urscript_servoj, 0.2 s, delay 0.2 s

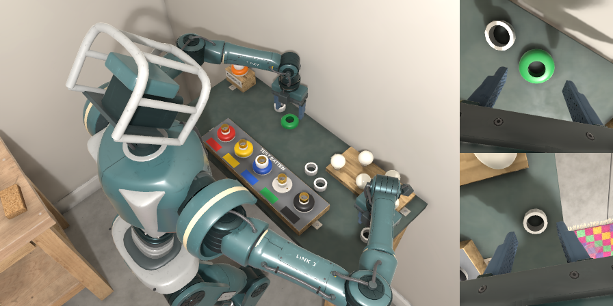R joints 76 72 -90 104 -98 78 -147, 416 -376 66, 0 0 -100, 0 -100 0, 57. L joints 84 17 -99 66 -91 78 -115, 557 91 65, 0 0 -100, 26 -97 1, 80. Torso joints 391. Base. Camera -130 -609 1195, 30 50 -81, 76 -64 -11
servoj([1.3252, 1.2610, -1.5716, 1.8237, -1.7064, 1.3662, -2.5642]) # right
rq_move(124) # right
servoj([1.4731, 0.3010, -1.7239, 1.1557, -1.5838, 1.3601, -2.0150]) # left
rq_move(70) # left
set_torso([0.391])
set_base([0.000, 0.000, 0.0000])

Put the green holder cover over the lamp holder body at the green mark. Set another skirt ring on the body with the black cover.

servoj([1.2702, 1.2363, -1.5929, 1.7930, -1.7413, 1.2989, -2.5595]) # right
servoj([1.4250, 0.2817, -1.7400, 1.1155, -1.6077, 1.3149, -2.0274]) # left
set_base([0.000, 0.000, -0.0001])
